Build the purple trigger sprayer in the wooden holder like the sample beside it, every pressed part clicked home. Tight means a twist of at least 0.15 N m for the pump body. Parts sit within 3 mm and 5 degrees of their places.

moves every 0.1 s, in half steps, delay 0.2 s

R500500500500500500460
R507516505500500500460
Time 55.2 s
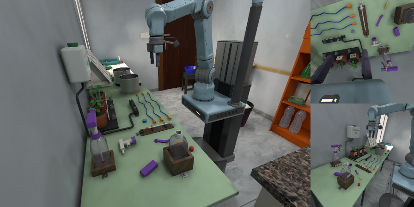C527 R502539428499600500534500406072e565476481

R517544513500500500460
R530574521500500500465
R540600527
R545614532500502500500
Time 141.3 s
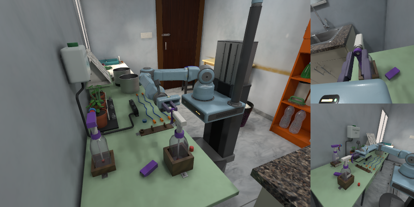C527 R513572375529500404404500471020e485571504

R502498491
R503498493504500501500
R503498493
R503496493504500501500
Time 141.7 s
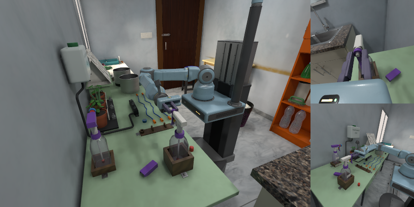C527 R514572373529501404404501471020e485569502

R502498491504500501500
R502498491
R502498491
R504496489
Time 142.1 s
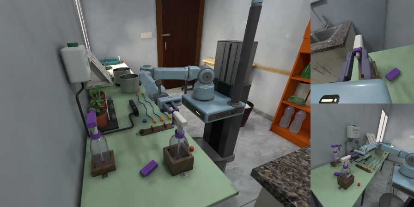C527 R514571372529505404404501471020e485565501

R504496489
R500500500500500500500
R500498500
hold
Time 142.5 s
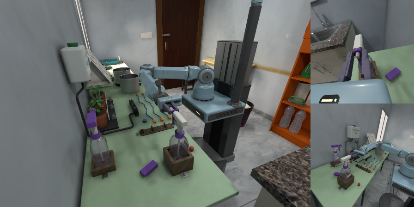C527 R514572372530505405404501470020e485563501

hold
hold
hold
R498498502494502499500
R497500507489502498500
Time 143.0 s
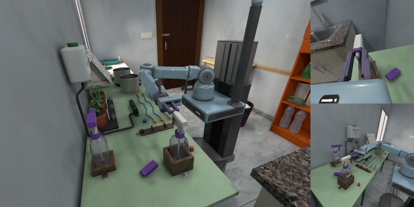C527 R514572372530505405404501470020e485563501

R496504511489500496500
R498504511491498498510
R499502506
hold
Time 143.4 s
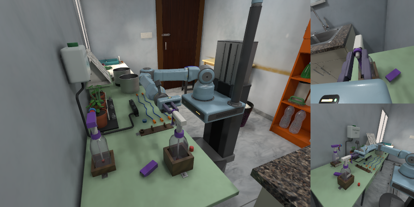C527 R514572373529499404404500471020e485573503

hold
R498500500
R496500499
R492500501
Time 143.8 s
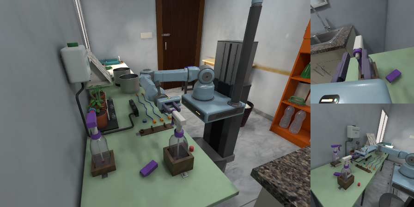C527 R514572374530498405404500470030e485573503

R488502521
R484502544
R487500559504500511500
R493500558509500527503
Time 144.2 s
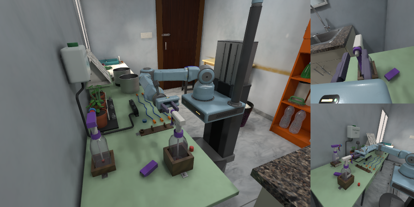C527 R511572378529498404404500471030e485570508

R505506548515496546500
R515510534520492561500e531358512
R525512524523488567500e542350494
R528518517525484569500e552352474
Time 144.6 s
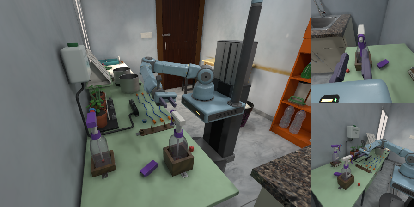C527 R512573389530517406410473467033e489547516

R532526510527478568500
R540534505527472570500
R542542496529466568500
R541546490530462563500
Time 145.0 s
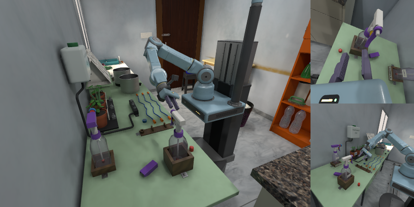C527 R519578391526550417440441445033e502516506

R542548486529458558500
R541550482528456554500e581448391
R537550479530454549500e570472397
R533550480531454543500e561488401
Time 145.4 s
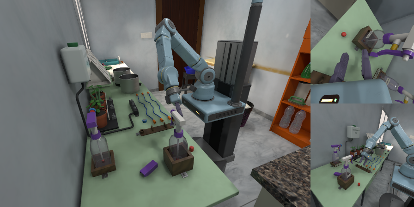C527 R529589388521577439489440421033e521498483

R532550478532454539500e557498402
R534554475535446536500
R534556475537440534500
R528556478538440529500
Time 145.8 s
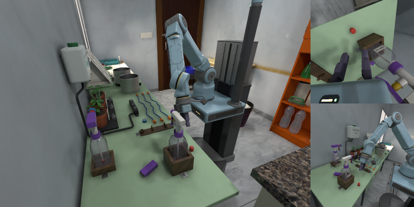C527 R536600383513593466536464414033e532498462

R525552481537444524500
R518548486532456516500
R513542492520472510500
R506528497511486504500
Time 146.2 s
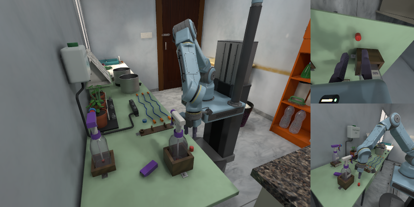C527 R541612379503600496572495431033e539507443

hold
R500502502500500500500
hold
R500500500
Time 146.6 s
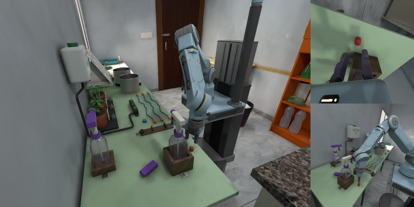C527 R542615379501600501577500436033e539510440

R502514502
R505532503
R505542503
R502540502
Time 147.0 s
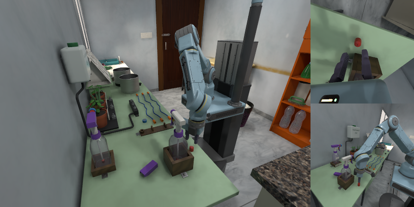C527 R542619379501600501576500436033e539511438

R500536500
R500532500
R500520500
R496508503
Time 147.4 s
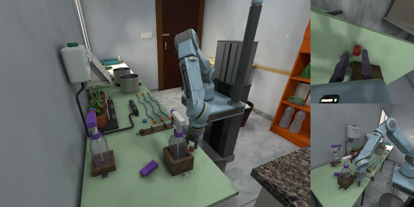C527 R543627379501600501576499436033e539515435

hold
hold
R500500500500498500467
hold
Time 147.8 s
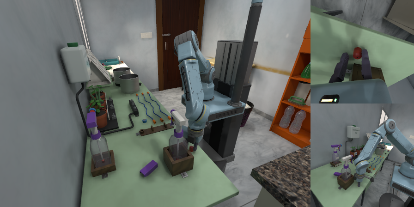C527 R542628379501600501576500436033e538516435

hold
hold
hold
hold
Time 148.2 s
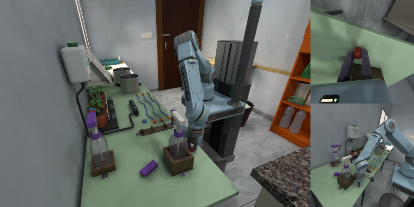C527 R542628379501600501577500436020e538516435

hold
hold
R500476500
R500452502498498498500
R498436513491482498500
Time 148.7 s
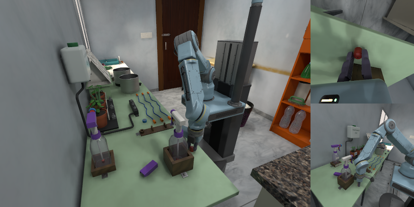C527 R542626379501600501577499436020e538515436

R496434521483462497500
R491436530471442497500e459454587
R489442537461428497500
R485450539460428502500
